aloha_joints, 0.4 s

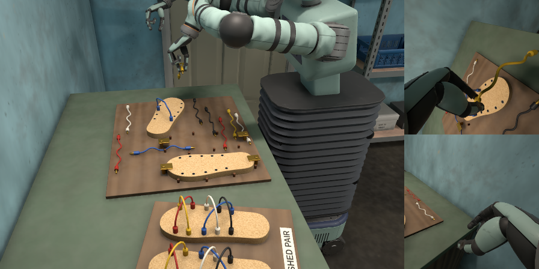R joints 65 72 -31 91 118 -63 31, 616 -235 224, 3 52 -85, 92 33 23, 16, tips 13 20 105, 13 59 105, 5 36 62. L joints 110 38 -80 98 110 -117 114, 534 38 157, -14 28 -95, -99 0 14, 3, tips 13 -26 105, 14 -44 106, 6 -38 55. Torso joints 172. Base. Camera 593 1162 632, -10 -82 -56, -99 12 0
[1.921, 0.670, -1.390, 1.707, 1.914, -2.038, 1.998, 0.03, 0.013, -0.026, 0.105, 0.014, -0.044, 0.106, 0.006, -0.038, 0.055, 1.133, 1.253, -0.539, 1.592, 2.062, -1.092, 0.544, 0.19, 0.013, 0.020, 0.105, 0.013, 0.059, 0.105, 0.005, 0.036, 0.062, 0.172, 0.000, 0.000, 0.000]

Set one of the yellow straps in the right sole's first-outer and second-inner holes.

[1.933, 0.776, -1.347, 1.715, 2.021, -1.968, 2.125, 0.00, 0.013, -0.038, 0.102, 0.014, -0.038, 0.103, 0.006, -0.038, 0.055, 1.223, 1.173, -0.630, 1.672, 1.883, -1.046, 0.739, 0.19, 0.013, 0.020, 0.104, 0.013, 0.059, 0.105, 0.005, 0.037, 0.063, 0.172, 0.000, 0.000, 0.000]
